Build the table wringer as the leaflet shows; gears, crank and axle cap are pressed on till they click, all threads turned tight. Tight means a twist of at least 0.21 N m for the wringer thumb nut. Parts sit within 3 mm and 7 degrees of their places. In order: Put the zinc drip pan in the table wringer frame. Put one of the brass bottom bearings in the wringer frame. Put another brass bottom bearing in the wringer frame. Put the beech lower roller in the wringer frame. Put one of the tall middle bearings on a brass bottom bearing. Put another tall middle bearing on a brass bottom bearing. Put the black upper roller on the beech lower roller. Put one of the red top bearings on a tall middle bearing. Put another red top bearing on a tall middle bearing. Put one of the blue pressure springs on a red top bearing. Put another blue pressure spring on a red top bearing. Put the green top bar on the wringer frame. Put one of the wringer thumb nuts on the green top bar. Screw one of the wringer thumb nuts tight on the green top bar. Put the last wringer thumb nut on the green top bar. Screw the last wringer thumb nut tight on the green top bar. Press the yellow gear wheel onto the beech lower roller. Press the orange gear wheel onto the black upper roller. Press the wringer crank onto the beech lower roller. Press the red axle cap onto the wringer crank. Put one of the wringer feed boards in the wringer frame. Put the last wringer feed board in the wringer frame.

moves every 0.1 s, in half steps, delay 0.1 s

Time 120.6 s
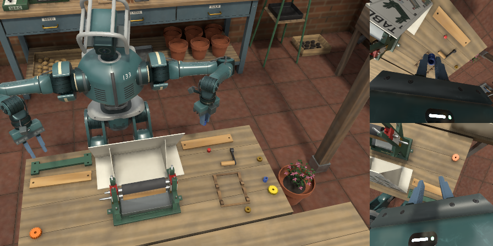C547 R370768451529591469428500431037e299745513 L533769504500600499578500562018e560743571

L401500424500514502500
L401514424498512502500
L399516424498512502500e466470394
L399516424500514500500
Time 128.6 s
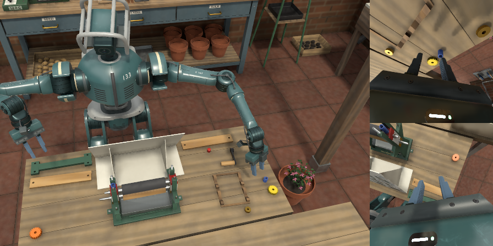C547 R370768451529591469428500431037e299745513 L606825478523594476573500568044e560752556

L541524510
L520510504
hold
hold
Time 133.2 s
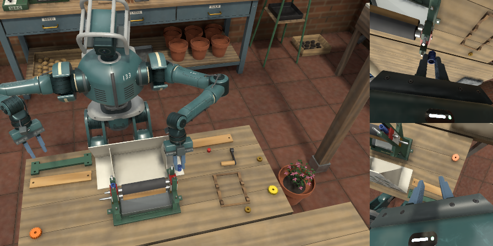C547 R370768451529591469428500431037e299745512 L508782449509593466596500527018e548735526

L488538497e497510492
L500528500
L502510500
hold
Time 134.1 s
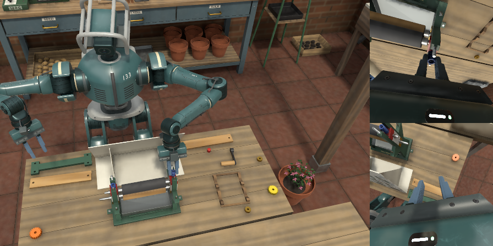C547 R370768451529591469428500431037e299745513 L502789447508594466597500524018e546736524

L502510500
L500512500
L500512500
L500512500
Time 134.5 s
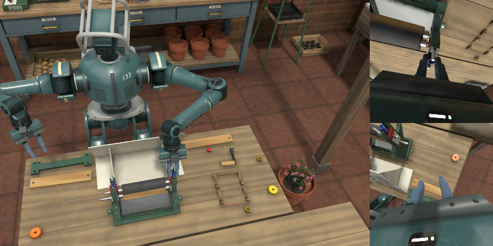C547 R370768451529591469428500431037e299745513 L503792448509594467597500525018e546737523

L500512500
L500512500
L500510500
L500510500
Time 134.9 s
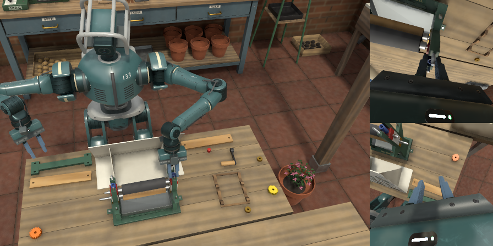C547 R370768451529591469428500431037e299745513 L503794447509594467597500525018e546739523

hold
L500500500
hold
hold
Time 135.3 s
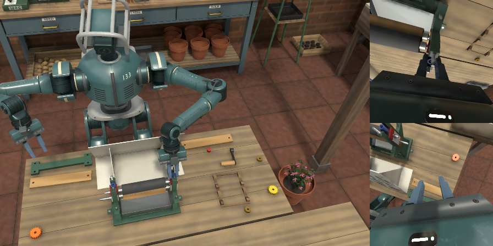C547 R370768451529591469428500431037e299745513 L503794448509594466597500525018e547739523

hold
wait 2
L500500500500500500512
hold
hold
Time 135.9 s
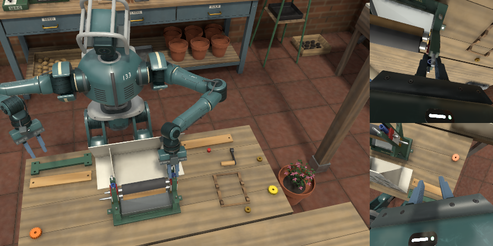C547 R370768451529591469428500431037e299745513 L503794447509594466597500525019e546739523

hold
R497506506504506498523 L498490504
R495520514510518497500 L497472510
R490536525518536496500 L496452518
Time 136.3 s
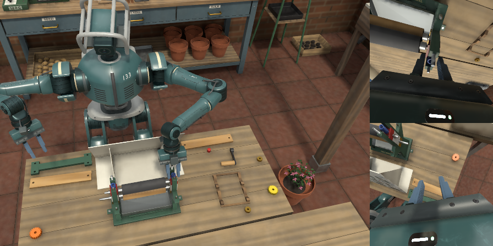C547 R370768451529591470427501432039e299745513 L502794448509594467597500525030e547739523

R484550537525550494500 L498438526500502500500
R482560546529560491500 L505434537498508500500
R481564548533564491500 L519440550498514500500
R483564549535564491500 L536452566496522500500
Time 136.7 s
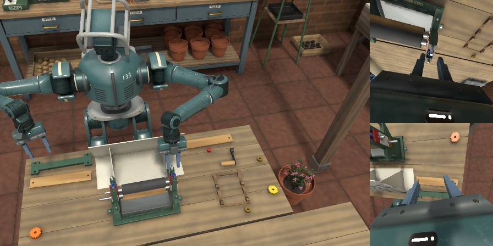C547 R367778458524594476409514460060e297748518 L502782453508594466597500523030e549734528

R483564549535564491500 L553464579496530500500
R483564551533566491500 L564472590496536500500
R483564551533566491500 L565474595494538499500
R483564549533566491500e496516544 L564476590494538501500
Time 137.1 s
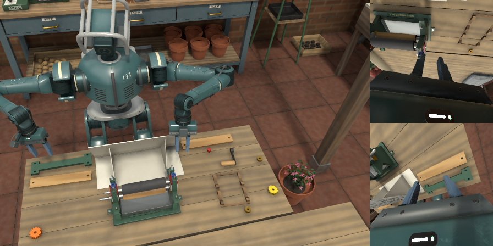C547 R363792469522597489403524511060e296750525 L512774469501592462600500503030e558736548

R485562547533564489500 L558478582496534502500
R485562547533564489500 L546482567498528500500
R483564549535566491500 L534488547498520500500
R485564547533566491500 L519494528498512500500
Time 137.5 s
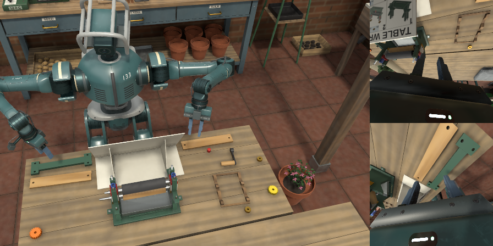C547 R360805479527596501422522559060e295752535 L524769486491591459598500478030e560743573

R485562547533564491500 L509498511
R492566543531558493500e501498534
R501574536525548492500e503500514
R509570527516534496500e500498498
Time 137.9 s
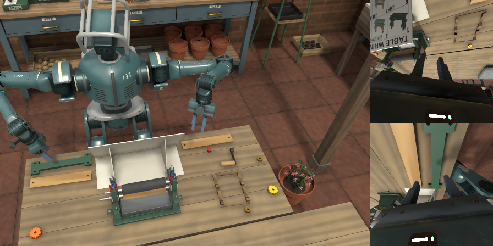C547 R357819489535593509459507591060e295752544 L527768490489590459596500473030e560745578

R514558517508516499500e498496482
R513536507504504500500e498500476
R508516503
R502502500500500500500
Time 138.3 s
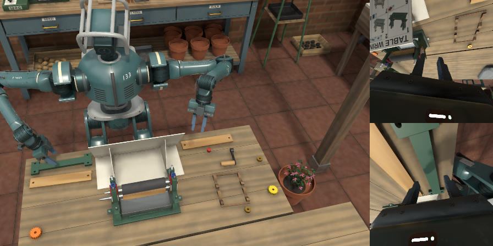C547 R359832493539591511474500596060e295751541 L527768490489590459596500473030e560745578

hold
hold
R508518501
R516536504498500500500
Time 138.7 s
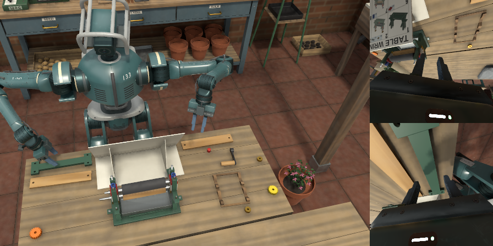C547 R360832493539591511474500596060e295752541 L527768490489590459596500473030e560745578

R518542506e498486456
R516536504e502488454
R514530503e502494458
R512524503
